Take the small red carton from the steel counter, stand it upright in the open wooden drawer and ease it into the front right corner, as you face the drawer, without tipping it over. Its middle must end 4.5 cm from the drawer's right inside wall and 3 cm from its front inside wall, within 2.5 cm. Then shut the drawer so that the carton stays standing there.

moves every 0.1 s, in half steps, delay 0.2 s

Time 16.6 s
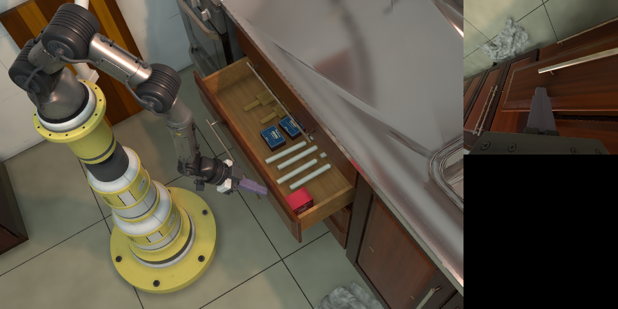C558 R482794397570571497504499600000e436677398

R595498554500476494500
R590498553501476496500
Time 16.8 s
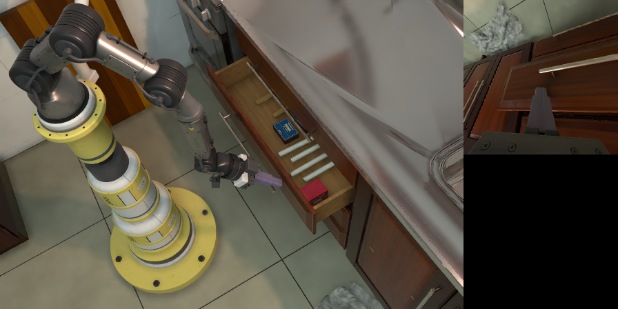C558 R493794402571570503496500600000e440677401

R585498550501478496500
R564500539501482496500
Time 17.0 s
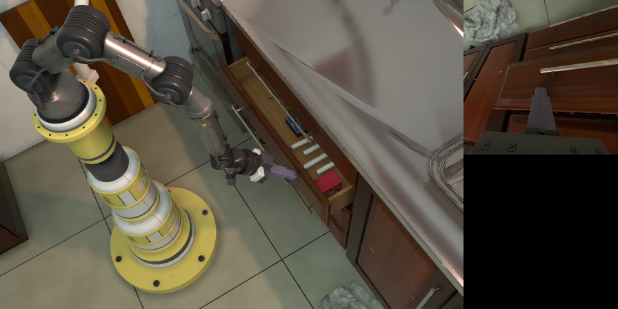C558 R503794408572569510487500599000e443679404

R542500526501488496500
R524500514
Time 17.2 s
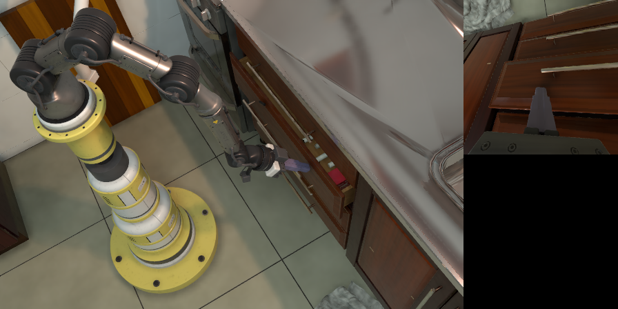C558 R510794412572568514481500598000e446681406

R519500511
R517500510
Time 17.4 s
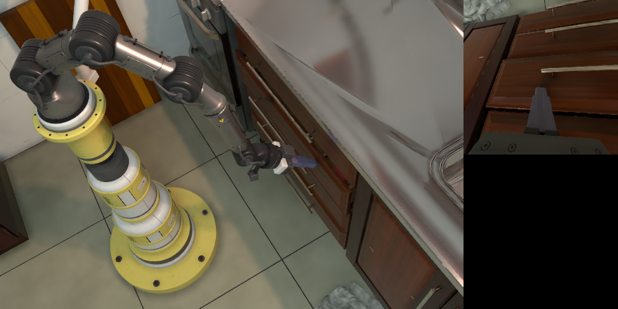C558 R515794415572567518476500597000e447683407

R515500509
R515500509500498500500
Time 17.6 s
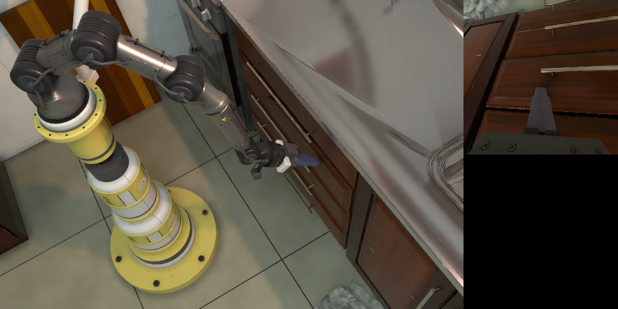C558 R517794416572567518476500597000e448683408

R517500510
R519500510
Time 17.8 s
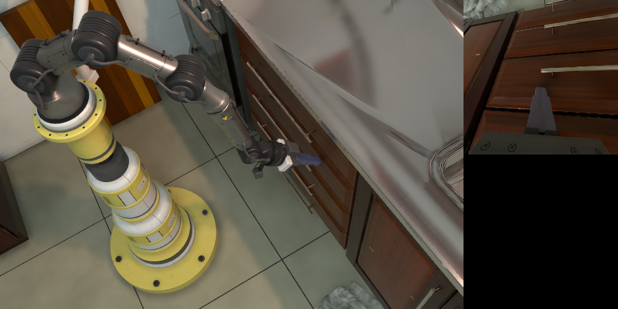C558 R518794416572567518476500597000e448683408

hold
hold
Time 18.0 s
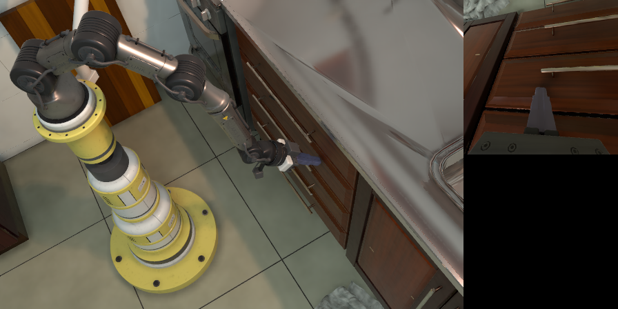C558 R518794416571568518475500597000e448683408

R510496506
R496492499501500498540
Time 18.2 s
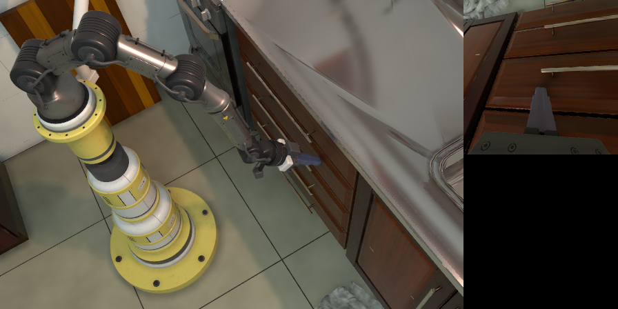C558 R518794416571568518475500597000e448683408

R471478485501500498540
R444468469499500498540
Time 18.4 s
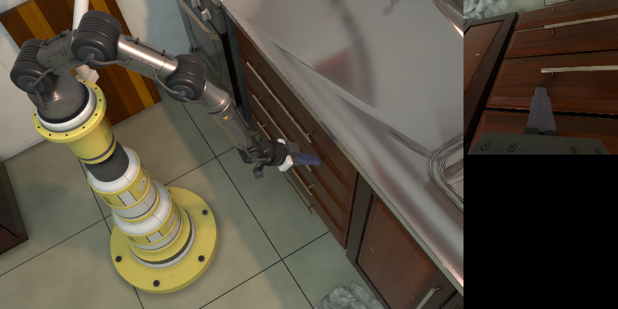C558 R518794416571568518475500597000e448683408

R435462463500500500540
R440460466500500500540
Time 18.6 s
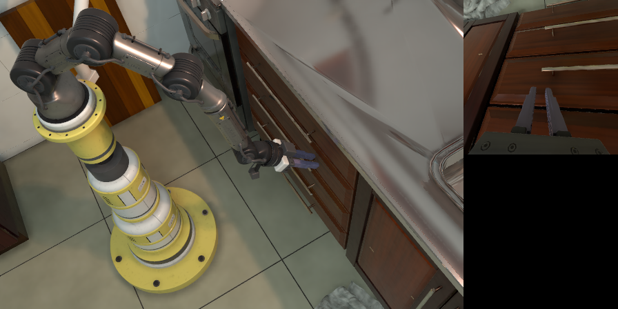C558 R514791414572567518475500597026e447681407

R456468474500500500532
R473482484
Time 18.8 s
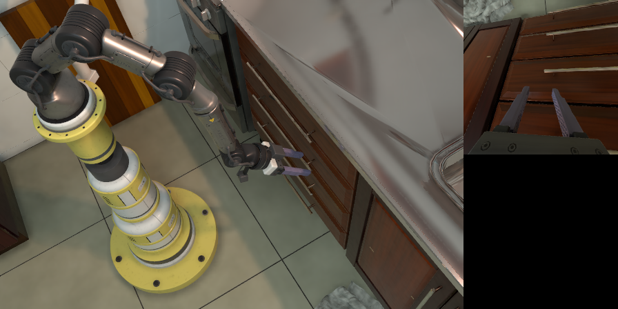C558 R507786410572567518475500597055e445675403

R488492493
hold
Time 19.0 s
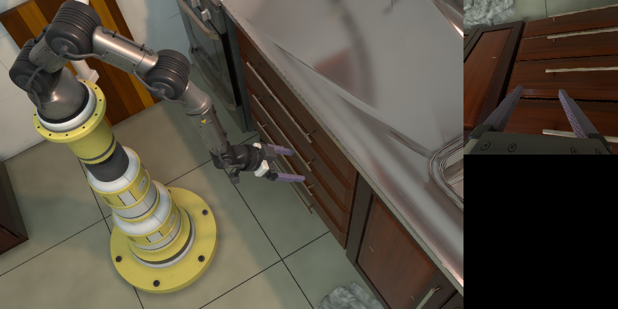C558 R502784408572567518475500597080e443671400

hold
R500500500
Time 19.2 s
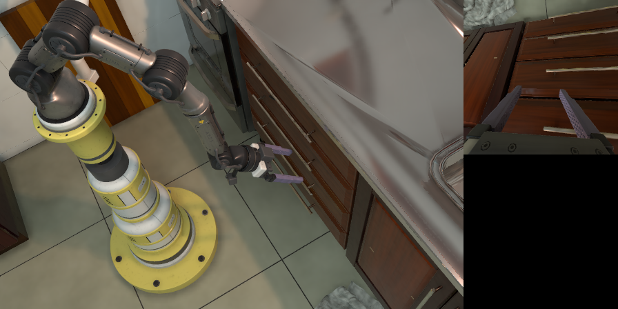C558 R501783407572567518475500597080e442669400

hold
hold
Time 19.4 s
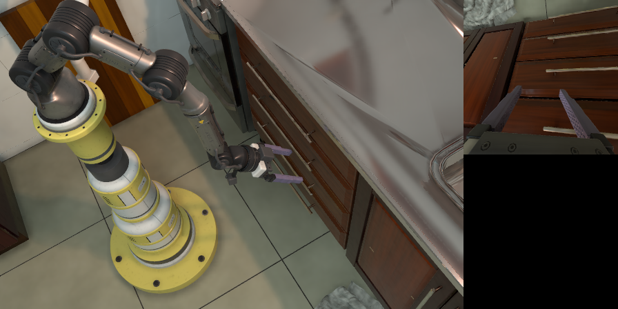C558 R501783407572567518475500597080e442669400

hold
hold
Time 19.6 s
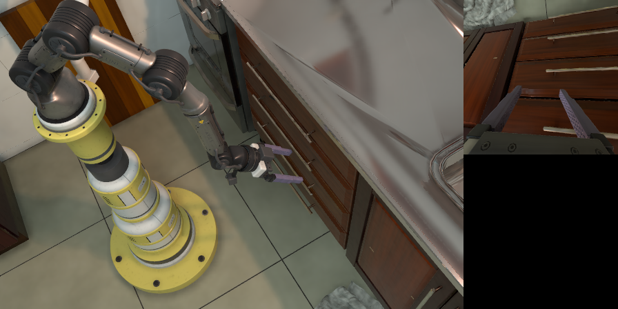C558 R501783407572567518475500597080e442669400

hold
hold
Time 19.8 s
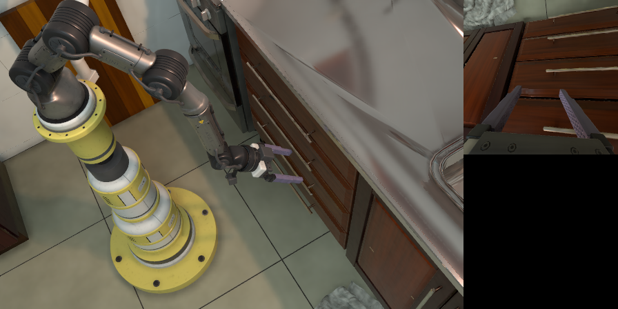C558 R501783407572567518475500597080e442669400

hold
hold
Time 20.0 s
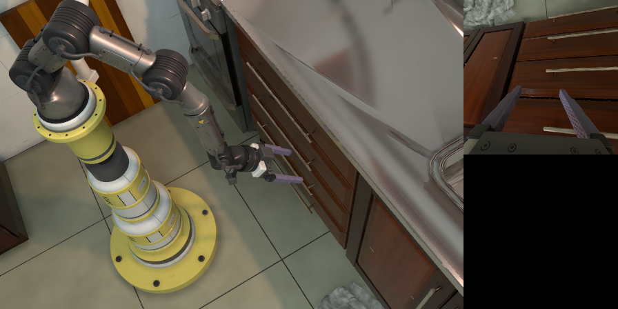C558 R501783407572567518475500597080e442669400

hold
hold
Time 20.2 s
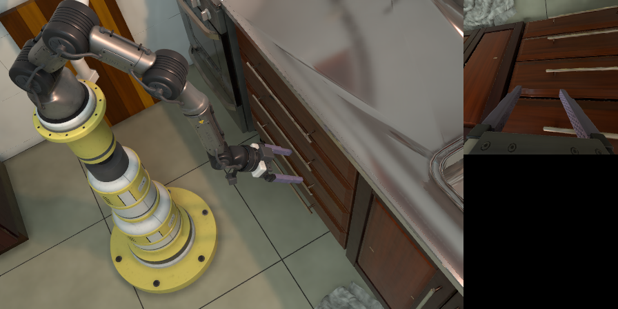C558 R501783407572567518475500597080e442669400

hold
hold
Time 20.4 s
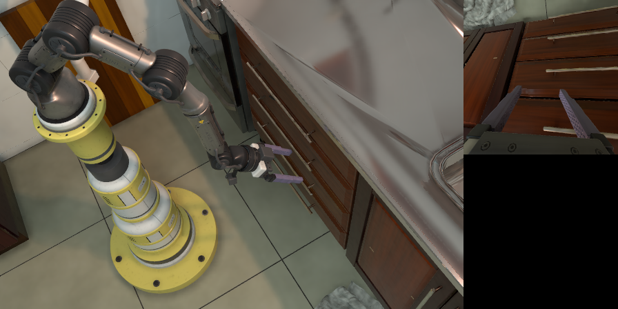C558 R501783407572567518475500597080e442669400

hold
hold
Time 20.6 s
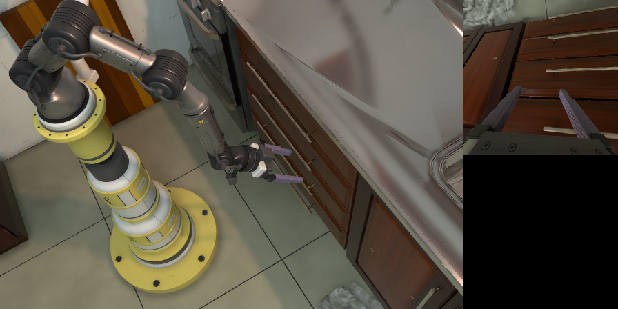C558 R501783407572567518475500597080e442669400

done
